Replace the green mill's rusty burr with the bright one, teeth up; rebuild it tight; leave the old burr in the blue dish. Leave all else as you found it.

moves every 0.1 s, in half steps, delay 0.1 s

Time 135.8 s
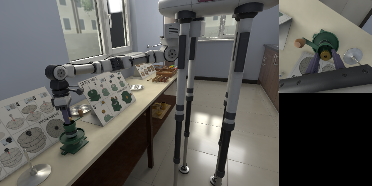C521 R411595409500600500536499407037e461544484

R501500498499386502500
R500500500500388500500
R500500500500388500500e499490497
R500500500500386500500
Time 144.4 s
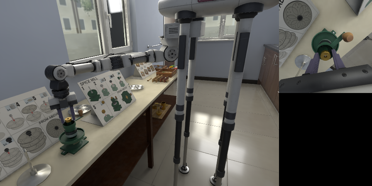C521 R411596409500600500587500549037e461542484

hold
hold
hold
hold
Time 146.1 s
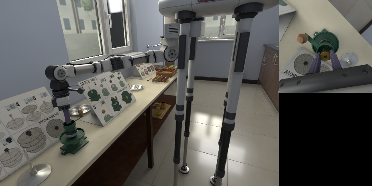C521 R411596409500600500536500407027e461544484

R500502500500604500500
R499502502501604498500
R499502502501602498500
R499502502500594500500e498502499
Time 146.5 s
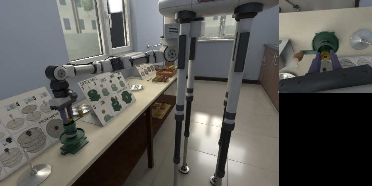C521 R411596409500600500462500407027e462545484

R499502502502582501500
R499500502500570500500
R500500500501560498500
R500500500501550498500
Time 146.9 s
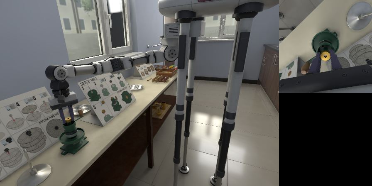C521 R411596409500600500419499441026e462546484

R500500500500540500500
R500500500500526500500
hold
hold
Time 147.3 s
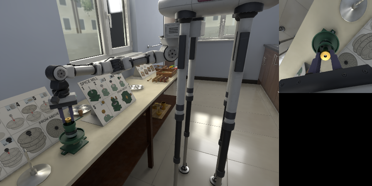C521 R411596409500600500408500461027e462547484

R500500500500502500519
hold
hold
hold
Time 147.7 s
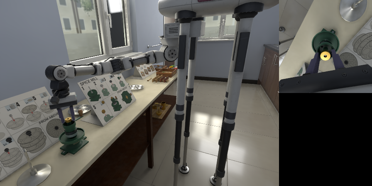C521 R411596409500600500408500461043e462547484

R500496500
R500472500
R500444500499500502540
R502428501490500513540e485478537
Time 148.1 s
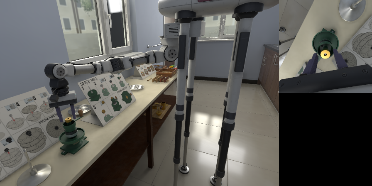C521 R411592409500600500408500462053e462546483

R502428504483500525530e478488571
R510434511477500530500e479504590
R519438516477500530500e485510591
R525450520479500527500e489512580
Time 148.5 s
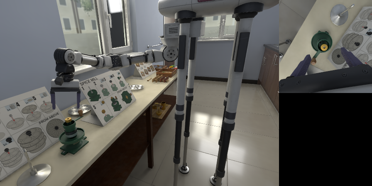C521 R413577410482598487410479463090e458543495

R525460520483500520500
R516478512490500513500
hold
hold
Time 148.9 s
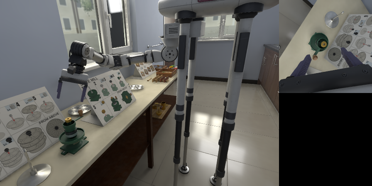C521 R417570413469592477414463466090e457546509

hold
hold
hold
hold
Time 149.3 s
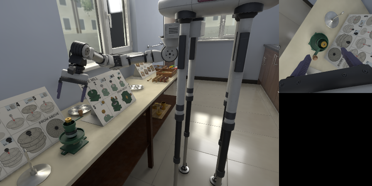C521 R417571413470593478413463466090e457546509

hold
hold
hold
hold
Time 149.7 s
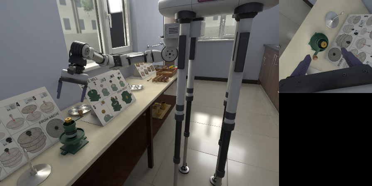C521 R417571413470593478413464466090e457546509

hold
hold
hold
hold
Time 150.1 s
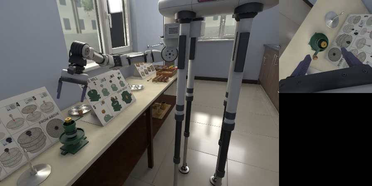C521 R417571413470593478413464466090e457546509

done
